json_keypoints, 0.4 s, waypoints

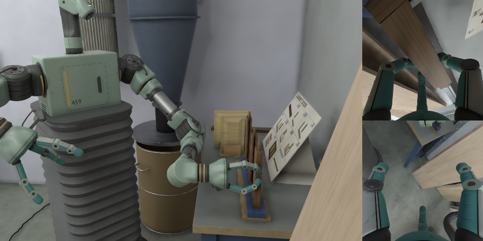R 455 -220 261, 30 63 -71, 94 -30 13, 142, tips 0 -82 147, 71 41 147, -71 41 147. L 657 306 152, 68 73 1, -73 68 1, 42, tips 0 42 146, 16 -15 143, -19 -14 144. Base. Camera 1183 -379 600, -76 57 -31, 61 80 -2
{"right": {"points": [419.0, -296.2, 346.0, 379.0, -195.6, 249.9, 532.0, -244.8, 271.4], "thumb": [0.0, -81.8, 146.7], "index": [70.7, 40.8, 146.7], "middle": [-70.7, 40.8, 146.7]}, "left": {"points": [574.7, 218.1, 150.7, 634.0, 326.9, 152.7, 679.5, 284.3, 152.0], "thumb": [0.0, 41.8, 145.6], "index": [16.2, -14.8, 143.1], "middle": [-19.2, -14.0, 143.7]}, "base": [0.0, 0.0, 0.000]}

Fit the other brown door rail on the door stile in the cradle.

{"right": {"points": [419.7, -295.8, 345.6, 379.6, -195.3, 249.4, 532.6, -244.5, 270.8], "middle": [-70.7, 40.8, 146.8]}, "left": {"points": [574.9, 216.4, 144.4, 639.9, 319.9, 145.0, 674.3, 287.7, 144.6], "thumb": [0.0, 3.4, 129.1], "index": [17.1, 10.2, 136.1], "middle": [-17.6, 10.0, 136.2]}, "base": [0.0, -0.2, 0.000]}
